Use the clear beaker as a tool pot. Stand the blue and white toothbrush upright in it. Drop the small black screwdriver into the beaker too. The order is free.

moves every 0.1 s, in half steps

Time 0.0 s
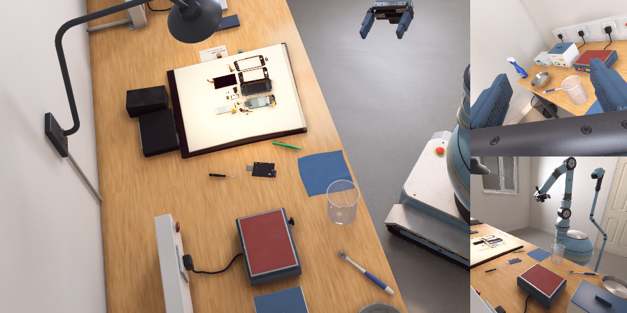C556 R564774524455507411417534544094e660688546

R500498500
R495502496501500498500
R488506493504500495500
R475516487508502489500
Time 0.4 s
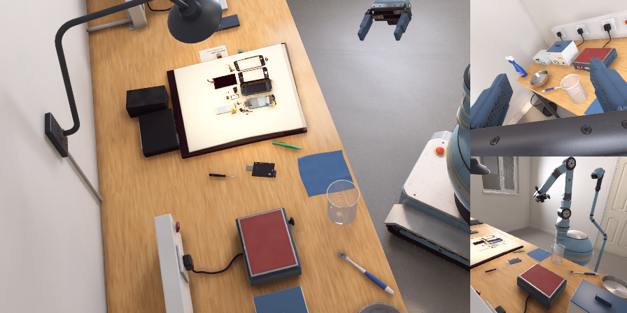C556 R563775523455509411417534545094e659688547

R457526481513504482486
R439540472519506477500
R423550466523508472482
R414558462526510472500
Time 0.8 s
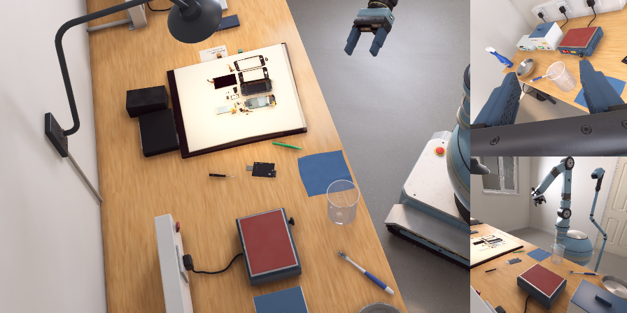C556 R548785517455530416427542554067e653688548

R406562458529514471482
R404564459530516473500
R402562460529518477482
R403564463530520480500
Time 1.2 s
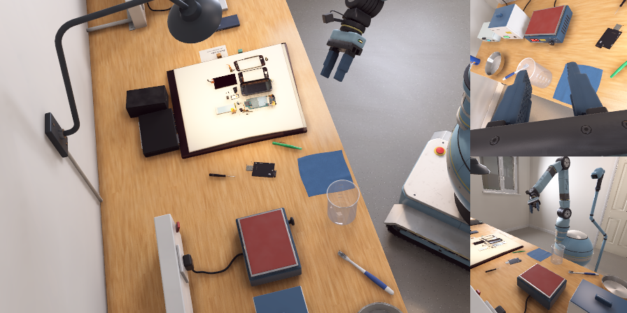C556 R528798508454555430442541570041e639690549

R404564462527522483500
R404562462527524487500
R404560464527526490500
R404560464526526495500
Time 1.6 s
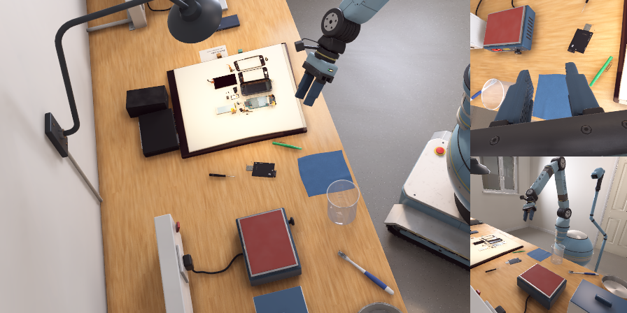C556 R508812500450571450458531586040e621695547

R403562466524526498500
R407560468522526501500
R414554469519526504500
R417552471517526507500
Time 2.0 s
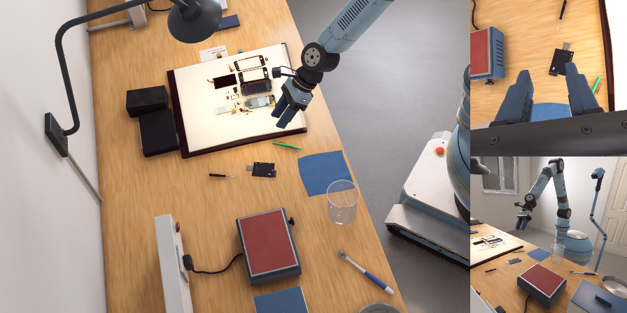C556 R490823494444576468473519594040e603704535

R419552472516526509500
R417554474514526511500
R415556470514528515500
R409562472514530518500e433580416
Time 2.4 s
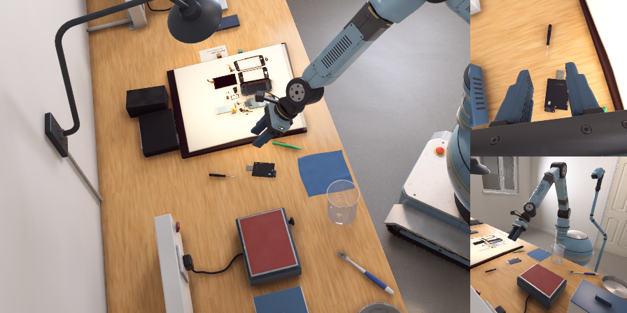C556 R470837488432573490493507600040e591716515

R409568472511528518500e428588429
R410570474509524519500e427596441
R415572480507520518500
R424574479505514514500
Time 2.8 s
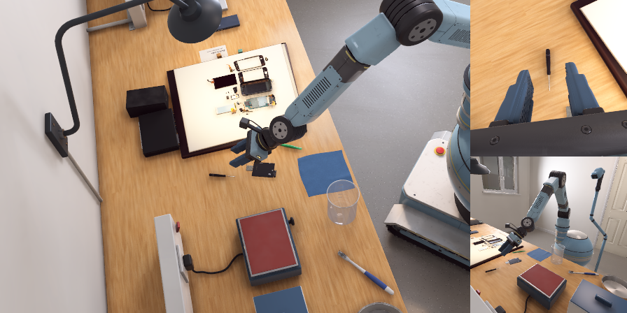C556 R454851483424565505507501600040e576735501

R438568487503510510500
R453558490
R469540495
R481526499
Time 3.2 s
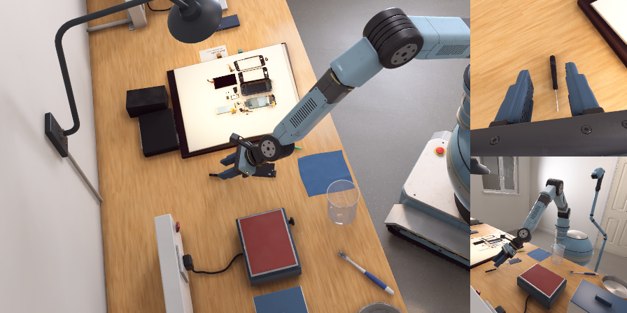C556 R443864480422562509512500599040e567750497

R491510498
hold
R500498500
hold
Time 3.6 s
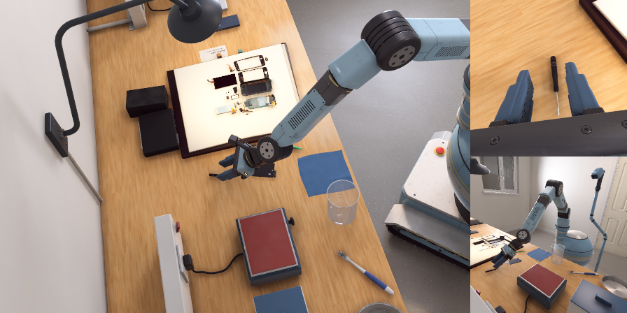C556 R442865480422562509512500599040e566752497

hold
hold
R503496500
R503494500
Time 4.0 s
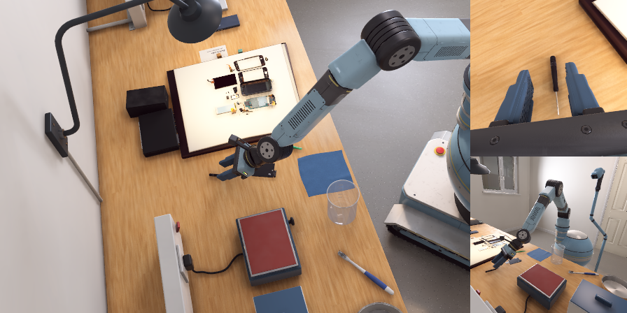C556 R442865480422562509512500599040e566752497

hold
hold
hold
R500502500500502500500
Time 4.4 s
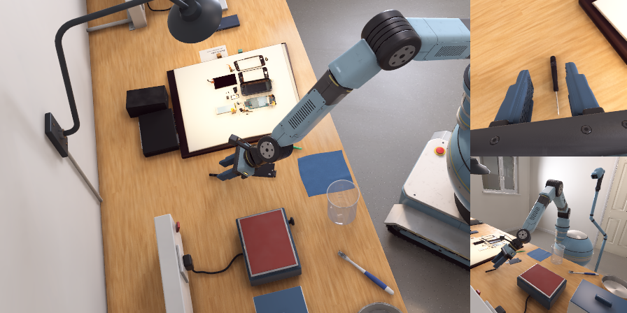C556 R442865480422562509512500599040e566752497

R499508502
R495518504500504500500
R492524507500506500500e491526488
R495526504
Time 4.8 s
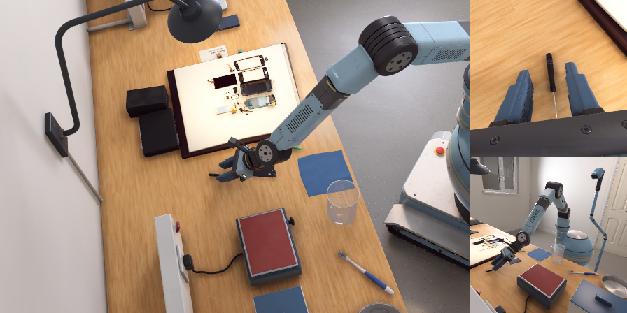C556 R441870481423562512515500599040e564755496

R496520502500502500489
R498514503500502500500
R500506500
hold
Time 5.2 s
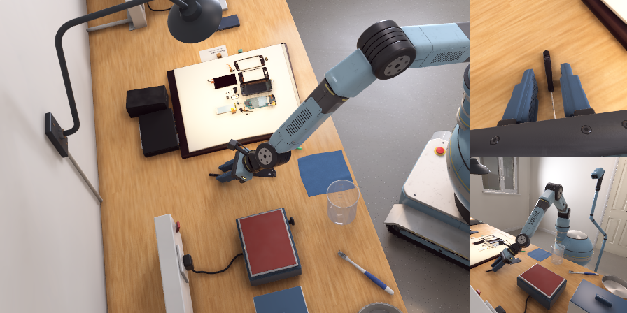C556 R441872481423562513516500599030e563758495

hold
R501502498500500500470
hold
R500502500
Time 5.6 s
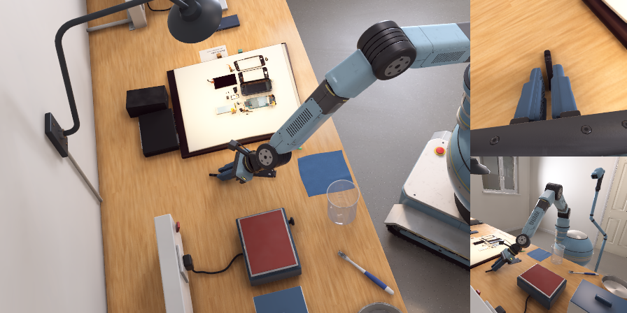C556 R441872481422562513516500599008e563758495

hold
hold
hold
hold
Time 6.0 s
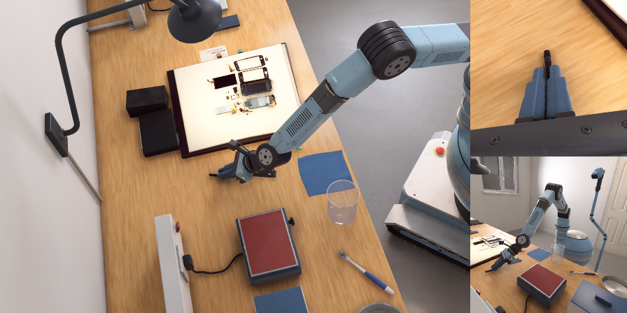C556 R441872481422562513516500599006e563758495

hold
hold
hold
R500492500
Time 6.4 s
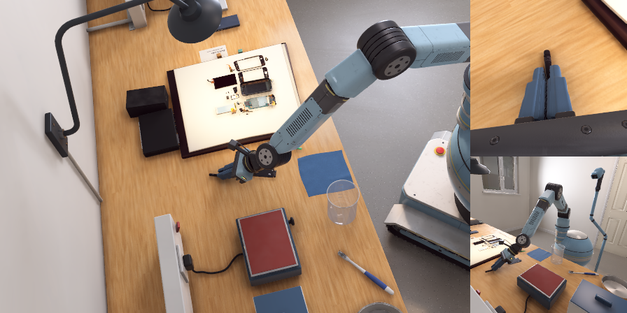C556 R441872481422562513516500599006e563758495

R501482498501498498500
R506460495504492498500
R514446491505486496500
R525432486509476494500
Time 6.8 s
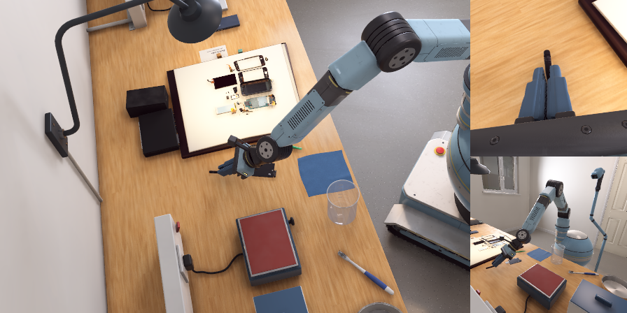C556 R443864480423563509509497600006e566753497

R534426480513466492500e540432510
R545428476517458490500
R553436472521452488500
R560444469521448488500
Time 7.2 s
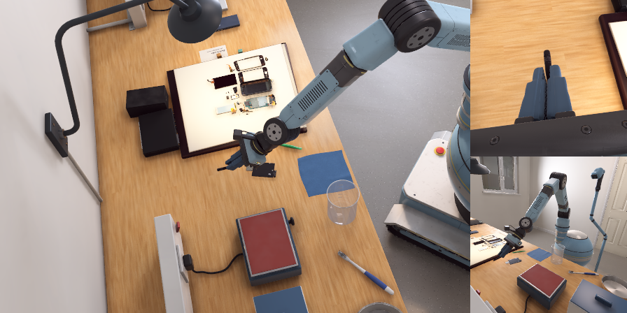C556 R453850474427568493476484596006e575738498

R566450464521448488500
R568456468522448487500
R574458463521446485500
R575462466522446487500
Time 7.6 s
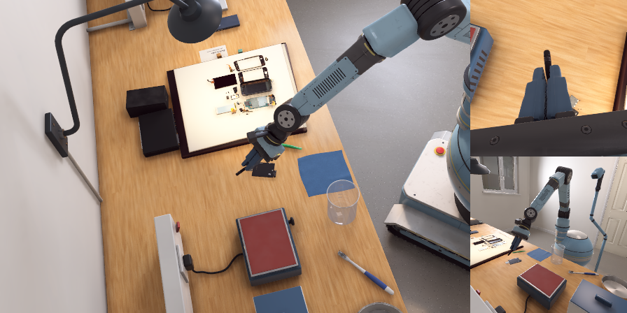C556 R467841467440577479440474576006e587727496

R578466465522446487500
R579468464522448487500
R579470466522448487500
R580472465522446487500
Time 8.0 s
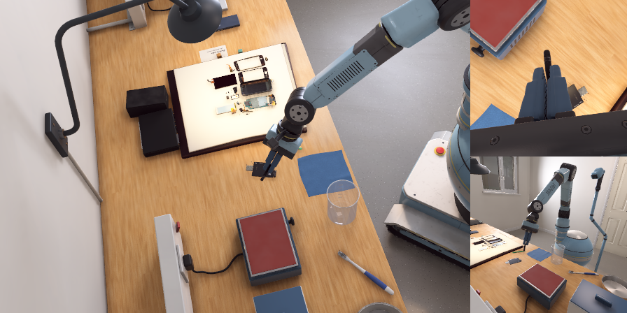C556 R484835460457586472414471542006e597720495

R580476465522446487500
R581478468522448487500
R582480466522448487500
R582482466521446485500
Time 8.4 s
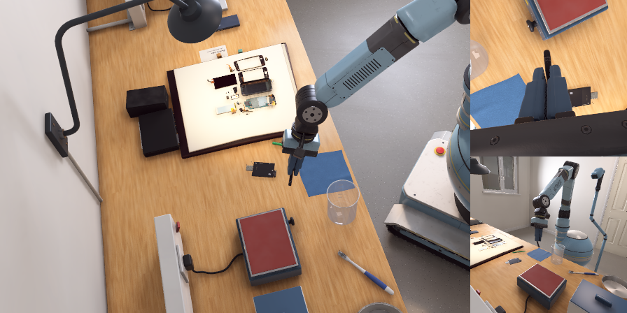C556 R501831453476593473403476501006e604715495

R583486464521446485500
R585488466522446487500
R587490467522446487500
R584492467521448488500
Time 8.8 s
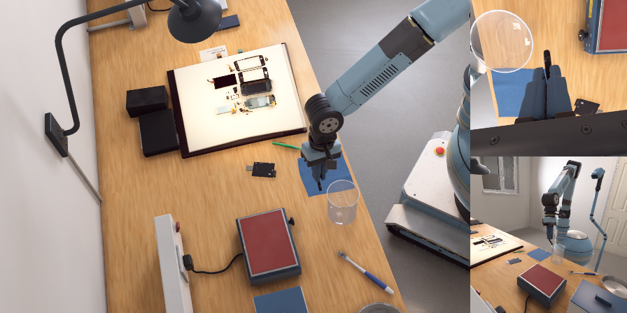C556 R519829446495598483409488460006e610713493

R580494469520452490500
R569498474516462492500
R555500479512472491500
R539500484508482493500e513502485
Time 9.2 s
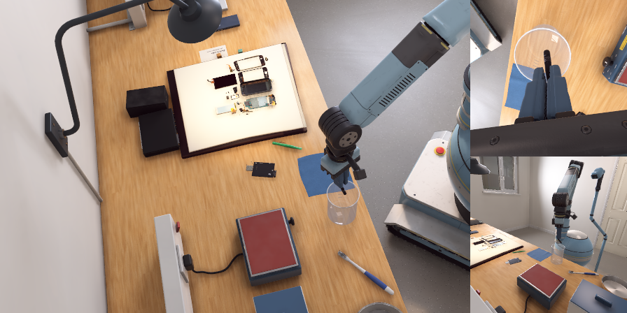C556 R532829442503600493421498438006e614712490

R526500489504490498500
R512500494
hold
hold
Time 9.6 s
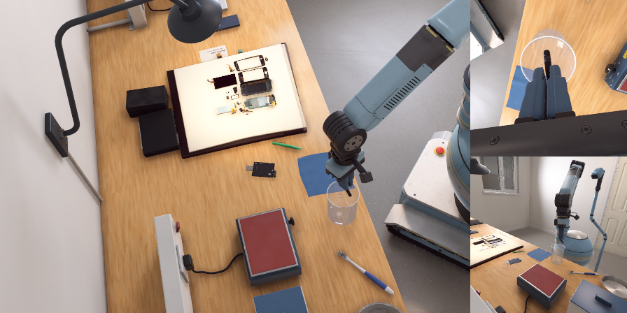C556 R535829440504600495424500435006e616712489

hold
R502504501
R502512504
R501530506
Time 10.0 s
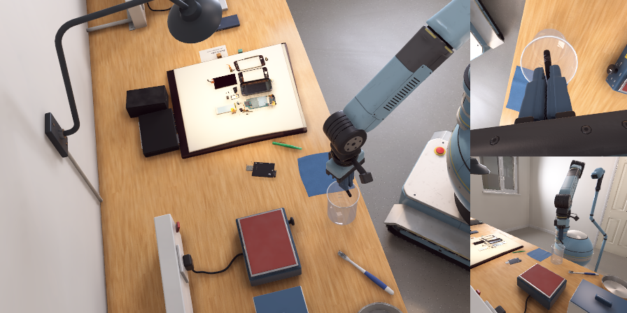C556 R535831441504600495424500435006e615712489

R501548506
R500568503
R500578503500500500500
R500582503
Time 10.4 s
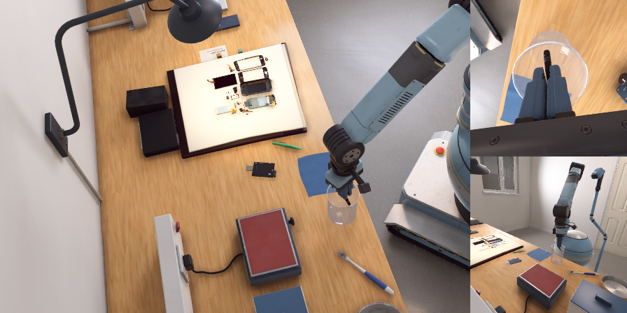C556 R535846441505600495424500435006e610717485

R502576501
R501564498
R500548500
R500530500
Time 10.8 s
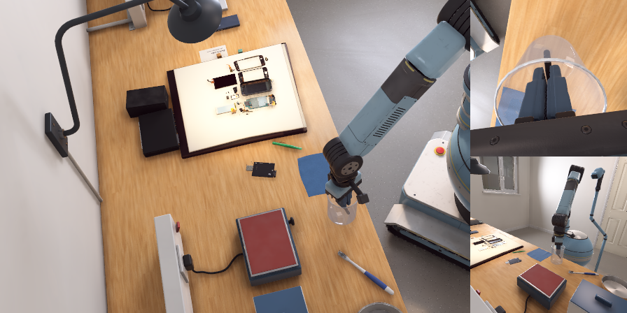C556 R535859441504600495424500435006e605723481

R500516500
R500506500
hold
hold
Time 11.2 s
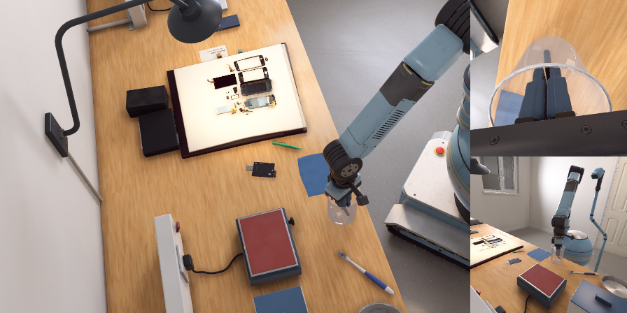C556 R535861441504600495424500435006e603724480

R502498501500500500510
hold
hold
hold
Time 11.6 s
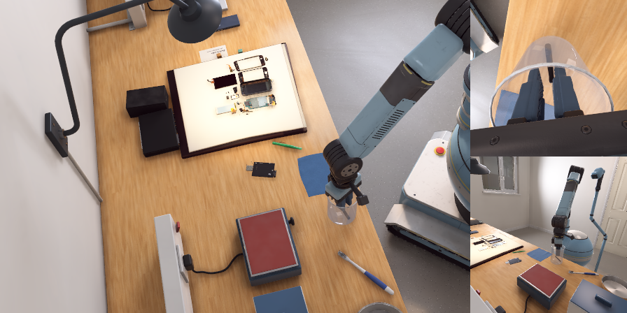C556 R535861442504600495424500435016e603724480

hold
hold
hold
hold
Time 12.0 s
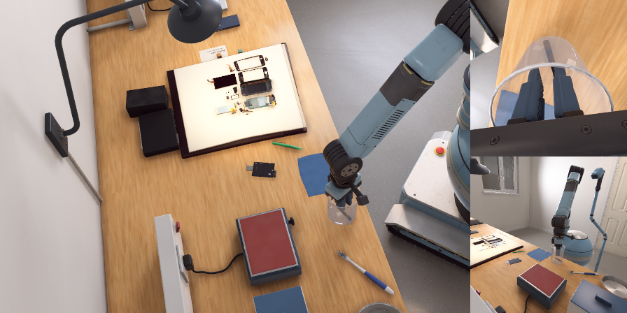C556 R535861442504600495424500435016e603724480

hold
R501490498
R501480498
R500464500
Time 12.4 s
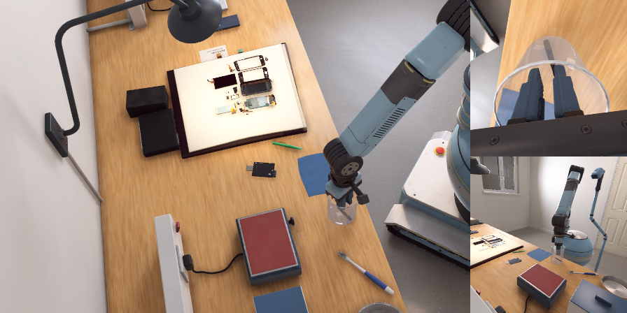C556 R535859441504600495424500435016e604723481

R500450500
R501432498498500499500
R502420494498500496500
R502412484493498492500e522472524
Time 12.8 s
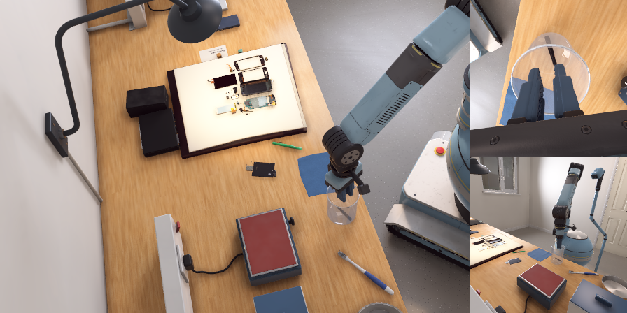C556 R536844441506600493424500435016e609718485

R504414471488498489500
R504426454482496484500
R505444436478496479506
R508472419475494474500
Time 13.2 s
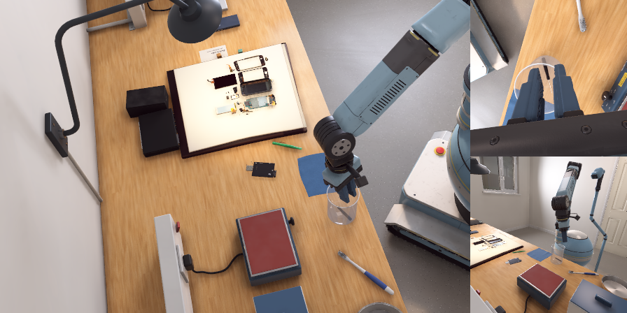C556 R537830429519596480426501433019e608715490

R510496408470494473512
R509526410469494472500
R508546414470496473506
R506570425475496477500
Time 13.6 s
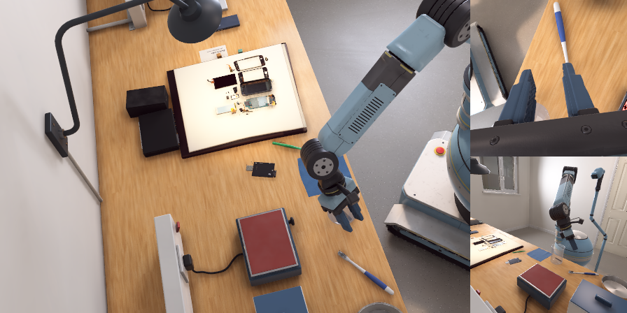C556 R538837411538585463429501429034e595726488

R507580436479496482506
R507590450485498487500
R504590464492500491500e456570472
R502582477495500496500e469558475
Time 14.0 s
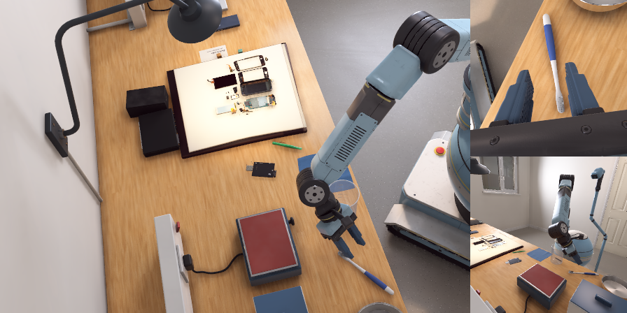C556 R539856401546577456430501428040e583741483

R502566484e477546481
R500546493e484530488
R501528496e490520493
R501512498e495508496
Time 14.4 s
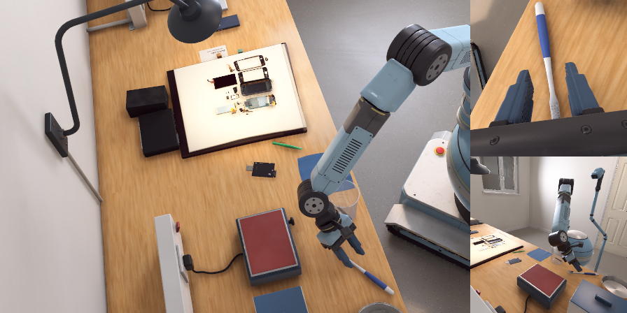C556 R539865400546577455430500428040e579748480

R502502501500500500500e498502499
hold
hold
R501502498
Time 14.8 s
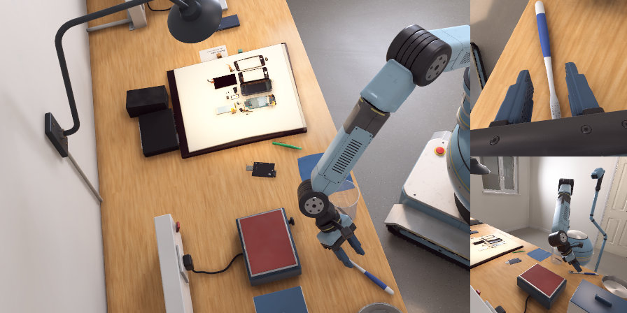C556 R539865400546577455430500428040e579748480

R502508497
R504518498
R506526499
R504528498500498500500
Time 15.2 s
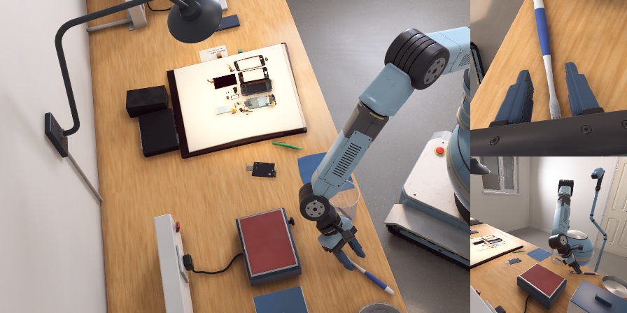C556 R540870400546577455431500428040e578751479

R504522498500498500490
R503514500
R503508500
hold
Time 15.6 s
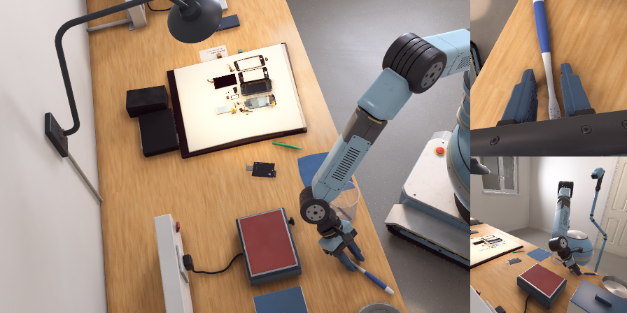C556 R540873399546577456431500428030e577753478

hold
R500498500500500500470
hold
hold
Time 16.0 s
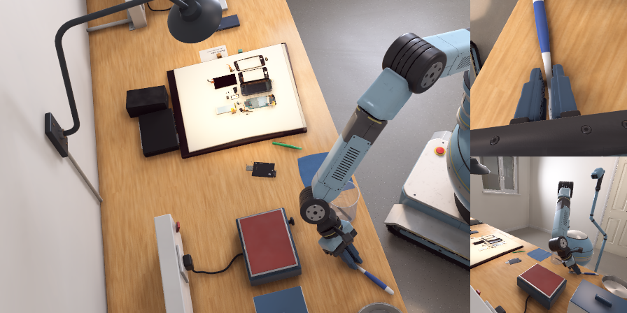C556 R540873400546577456431500428009e577753478

R501498498
hold
hold
hold
